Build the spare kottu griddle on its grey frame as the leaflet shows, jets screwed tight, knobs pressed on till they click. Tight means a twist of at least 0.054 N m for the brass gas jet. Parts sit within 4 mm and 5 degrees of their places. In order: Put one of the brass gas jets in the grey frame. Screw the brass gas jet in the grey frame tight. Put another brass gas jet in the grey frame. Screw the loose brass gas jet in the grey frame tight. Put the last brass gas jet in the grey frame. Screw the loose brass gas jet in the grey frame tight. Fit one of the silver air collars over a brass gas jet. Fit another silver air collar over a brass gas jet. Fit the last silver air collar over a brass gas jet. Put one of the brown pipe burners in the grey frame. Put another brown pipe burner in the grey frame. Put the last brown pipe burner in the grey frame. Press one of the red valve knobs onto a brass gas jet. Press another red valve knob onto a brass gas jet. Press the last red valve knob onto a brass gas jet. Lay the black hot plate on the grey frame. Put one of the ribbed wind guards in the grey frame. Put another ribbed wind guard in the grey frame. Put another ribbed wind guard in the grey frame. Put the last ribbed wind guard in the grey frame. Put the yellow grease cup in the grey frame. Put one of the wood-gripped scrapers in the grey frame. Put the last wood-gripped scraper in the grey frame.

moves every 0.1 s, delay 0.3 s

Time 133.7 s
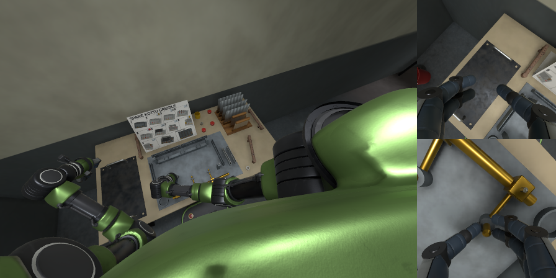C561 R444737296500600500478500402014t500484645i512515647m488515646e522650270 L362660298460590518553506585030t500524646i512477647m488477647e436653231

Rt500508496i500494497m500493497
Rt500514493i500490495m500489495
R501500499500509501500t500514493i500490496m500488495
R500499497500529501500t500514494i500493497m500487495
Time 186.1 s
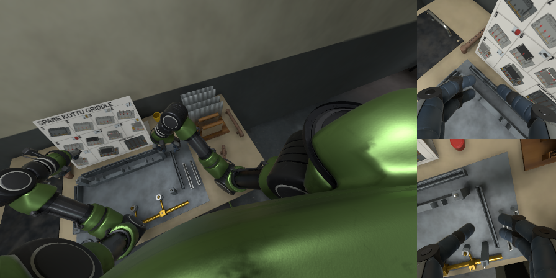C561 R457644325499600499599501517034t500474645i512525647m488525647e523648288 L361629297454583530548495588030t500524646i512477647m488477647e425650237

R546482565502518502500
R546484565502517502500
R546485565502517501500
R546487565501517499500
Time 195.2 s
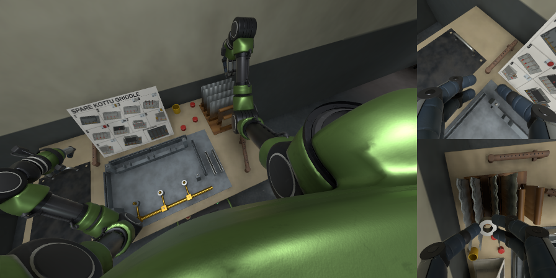C561 R525619419500600500540500408015t500483645i512516646m488515646e536620336 L361626297453583530548495588030t500524646i512477647m488477647e419650235

B492559500
B493551500
B494542500
B496533500
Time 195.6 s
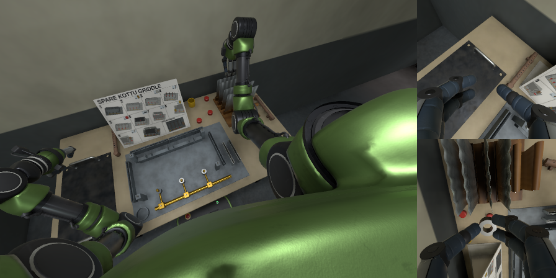C561 R525619419500600500540500408015t500483645i512516646m488515646e537620338 L361627297453583531548494588030t500524646i512477647m488477647e421650236

B498522499
B499510500
hold
hold
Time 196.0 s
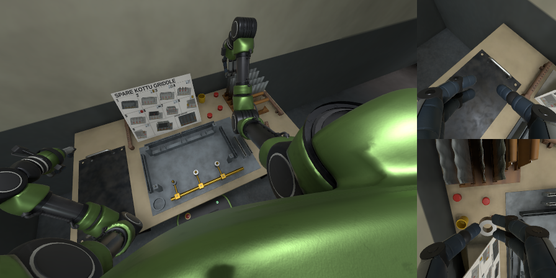C561 R526619419500600500540500408015t500483645i512516646m488515646e540620339 L361627297453583531548494588030t500524646i512477647m488477647e423650238

hold
hold
hold
hold
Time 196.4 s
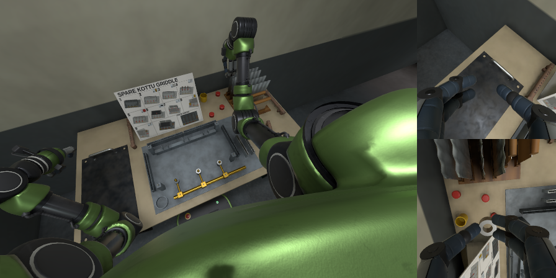C561 R525619419500600500540500408015t500483645i512516646m488515646e539620338 L361626297453583530548495588030t500524646i512477647m488477647e422650237

hold
hold
R497503490500498500500
R490506479500495500500
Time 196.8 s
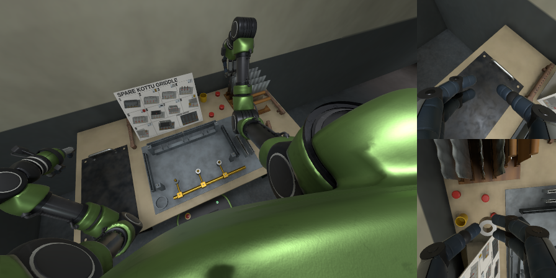C561 R525619419500600500540500408015t500483645i512516646m488515646e539620339 L361626297453583530548495588030t500524646i512477647m488477647e423650237

R481512462500491500500
R473517449500488500500
R468521440500485500500
R467523436500484500500
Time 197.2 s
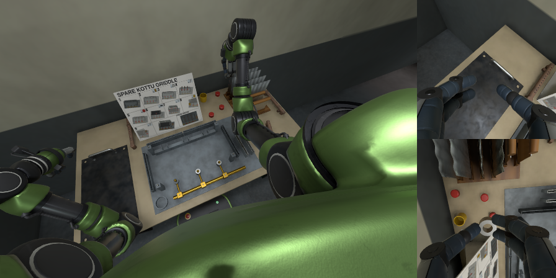C561 R523620415500600500543500410015t500483645i512516646m488515646e538624335 L361626297453583530548495588030t500524646i512477647m488477647e422650237

R467524435499483500500
R466524434499482500500
R466524434499481500500
R466524434499480500500
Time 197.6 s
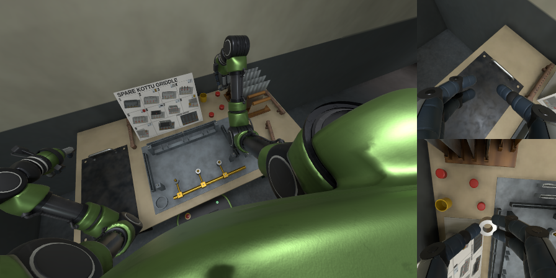C561 R513627396500600501557501418015t500483645i512516646m488515646e535636321 L361626297453583530548495588030t500524646i512477647m488477647e423650237

R466524434499479500500
R466524434499479501500
R466524434499479501500
R467524435499479501500
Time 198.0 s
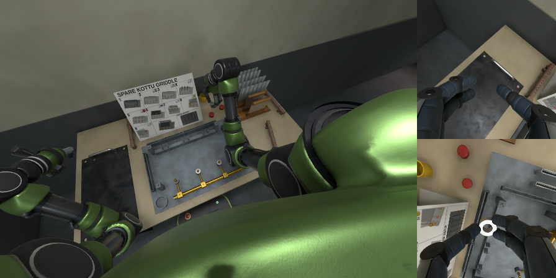C561 R501636374500600501574500433015t500483645i512516646m488515646e533645305 L361626297453583530548495588030t500524646i512477647m488477647e423650237

R467524435499479500500
R467524435499479500500
R467525435499479500500
R467525435499479501500
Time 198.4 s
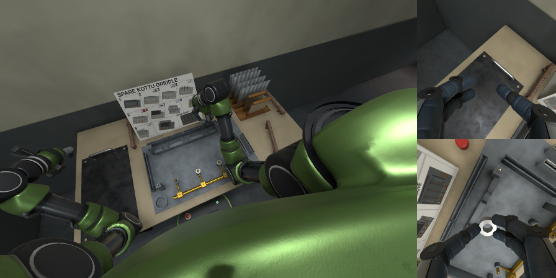C561 R490644352500600500588500453015t500483645i512516646m488515646e534650288 L361626297453583530548495588030t500524646i512477647m488477647e423650238

R467526435499480501500
R467526435500481501500
R467527436500482501500
R467527436499482501500
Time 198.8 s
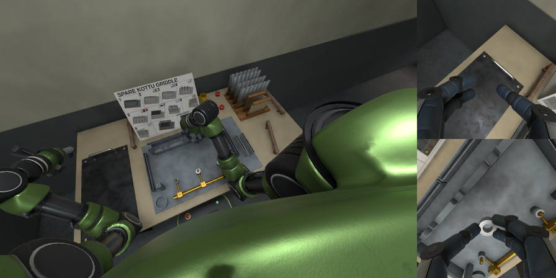C561 R478652330501600500597499476015t500483645i512516646m488515646e539653275 L361626297453583530548495588030t500524646i512477647m488477647e423650238

R467529437499483501500
R469530440499484501500
R474529450499487501500
R481526463499490501500
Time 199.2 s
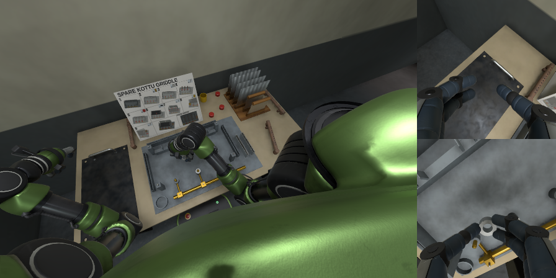C561 R467662308501600500600499498015t500483645i512516646m488515646e545653269 L361626297453583530548495588030t500524646i512477647m488477647e423650238

R489517479
R496509490
R500503497500499501500
hold
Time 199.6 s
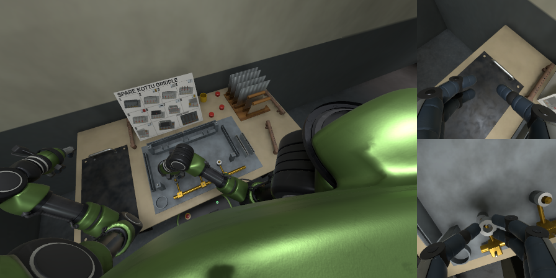C561 R458671292501600500599499513015t500483645i512516646m488515646e548653267 L361626297453583530548495588030t500524646i512477647m488477647e423650238

hold
R500504500
R500509499t500508497i500491497m500492497
R500513499
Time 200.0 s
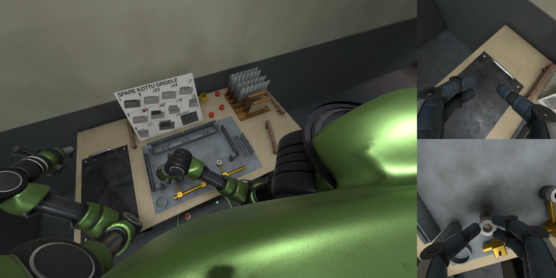C561 R457673291500600500599500514015t500483645i512516646m488515646e549653267 L361626297453583530548495588030t500524646i512477647m488477647e423650238

R501514499
R501514500
R501514500
hold
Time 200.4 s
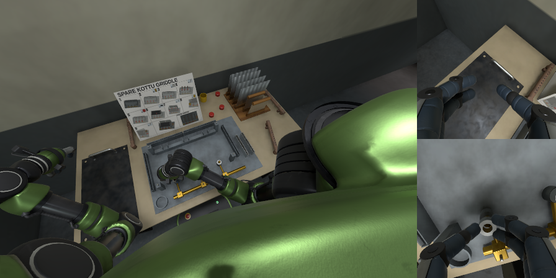C561 R457676291500600500599500514015t500483645i512515646m488515646e550653267 L361626297453583531548495588030t500524646i512477647m488477647e423650238

R501505499
hold
hold
Rt500506498i500494498m500495498
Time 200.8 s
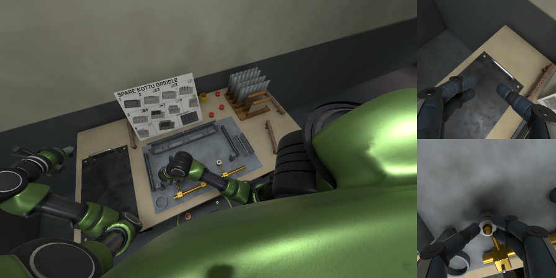C561 R457680291500600500599500514015t500483645i512515646m488515646e551653266 L361626297453583531548495588030t500524646i512477647m488477647e423650238

Rt500502499i500498499m500498499
Rt500499500i500501500m500501500
Rt500498500i500502500m500502500
Rt500497500i500504500m500504500
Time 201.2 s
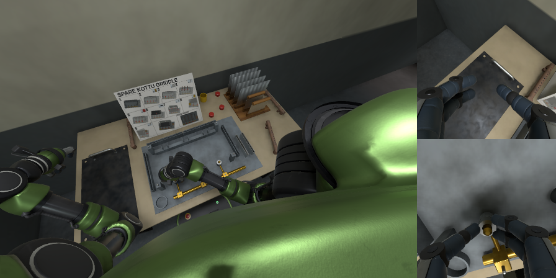C561 R457680291500600500599500514016t500482645i512516646m488515646e551653266 L361627297453583531548495588030t500524646i512477647m488477647e423650238

Rt500496500i500505500m500505500
Rt500495500i500506500m500506500
Rt500497501m500505501
R501497500
R501487500
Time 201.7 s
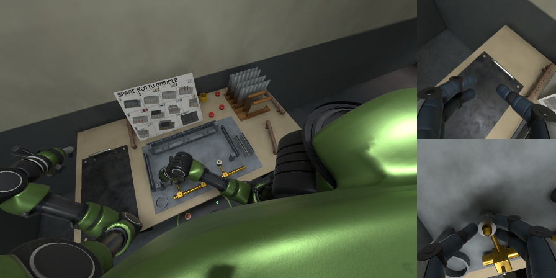C561 R457680291500600500599500514026t500477645i512521646m488520646e552653266 L361626297453583530548495588030t500524646i512477647m488477647e423650238

R500476501t500501500m500499500
R497471508t500501500m500501500
R493472517t500500499m500501500
R486478534t500499500m500501500
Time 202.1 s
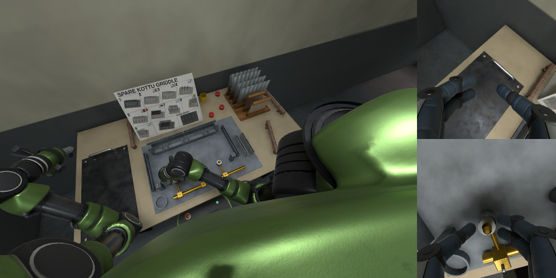C561 R457677291500600500599500514030t500476646i512523646m488523647e550653266 L361626297453583531548495588030t500524646i512477647m488477647e423650238

R480484547t500499500
R480490550m500499500
R483494542
R491496525
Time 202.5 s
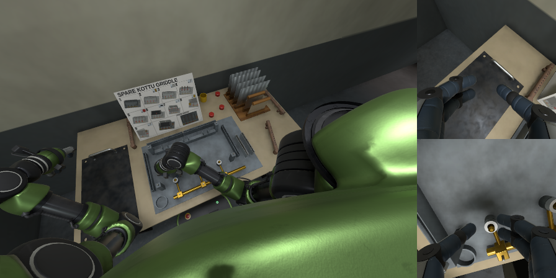C561 R453669300500600500599500514031t500476645i512523646m488524647e540653271 L361626297453583531548495588030t500524646i512477647m488477647e423650238

R496498511
R500499502
hold
hold
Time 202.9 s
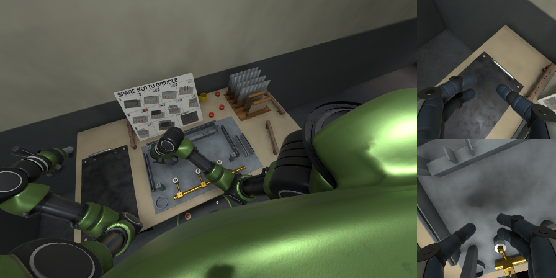C561 R449668311500600500599500514030t500476645i512523646m488523646e533652276 L361627297453583530548495588030t500524646i512477647m488477647e423650238

hold
hold
R502500500
R503500500
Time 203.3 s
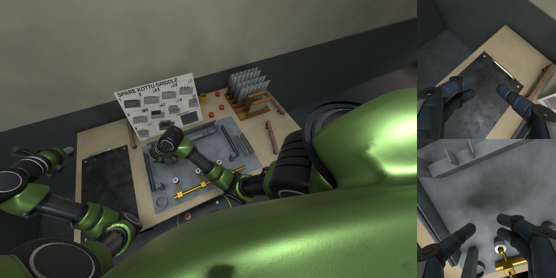C561 R448668311500600500599500514030t500476645i512523646m488523646e532652276 L361627297453583530548495588030t500524646i512477647m488477647e423650238

hold
hold
hold
B500501500
B502507500
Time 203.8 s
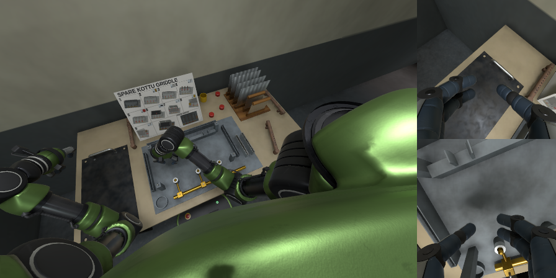C561 R449668312500600500599500514030t500476645i512523646m488523646e533652276 L361626297453583531548495588030t500524646i512477647m488477647e423650238

B504519500
B508533500
B510544500
B513553500
B513559500
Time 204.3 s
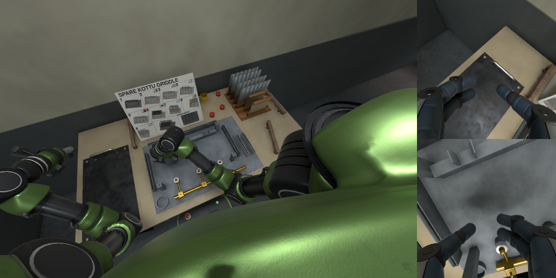C561 R448668311499600500599501514030t500476645i512523646m488523646e528652275 L360626297453583530548495588030t500524646i512477647m488477647e418650237

B514560499
B513557499
B512552500
B510543500
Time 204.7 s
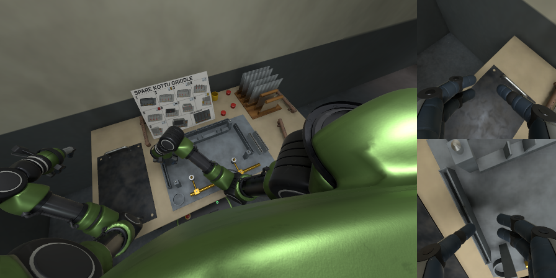C561 R449668312500600500599500514030t500476645i512523646m488523646e530652275 L361627297453583530548495588030t500524646i512477647m488477647e420650237

B507531500
B504517500
hold
hold
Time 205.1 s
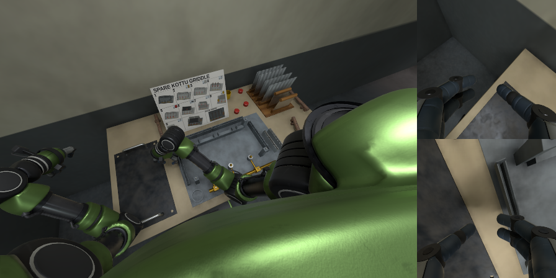C561 R450668312500600500599500514030t500476645i512523646m488523646e533652276 L361627297454583531548494588030t500524646i512477647m488477647e423650238

hold
hold
hold
hold
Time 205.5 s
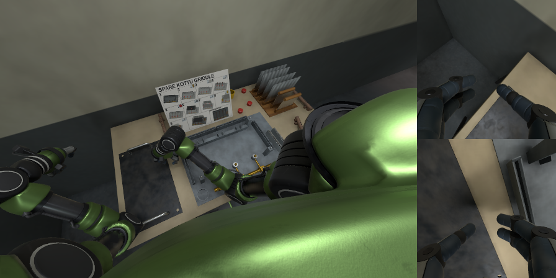C561 R449668312500600500599500514030t500476645i512523646m488523646e533652276 L361626297453583531548495588030t500524646i512477647m488477647e423650238

hold
hold
hold
hold
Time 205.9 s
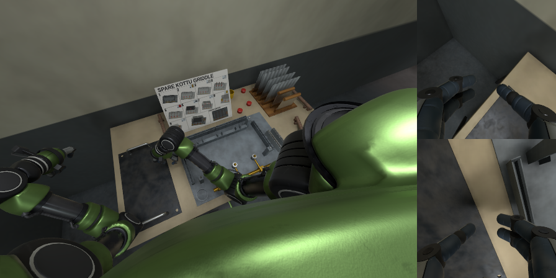C561 R449668312500600500599500514030t500476645i512523646m488523646e533652276 L361627297453583530548494588030t500524646i512477647m488477647e423650238

hold
hold
R515494507 L508504508500502498500t500503500i500498500m500498500
R531488515 L517509519500505496500
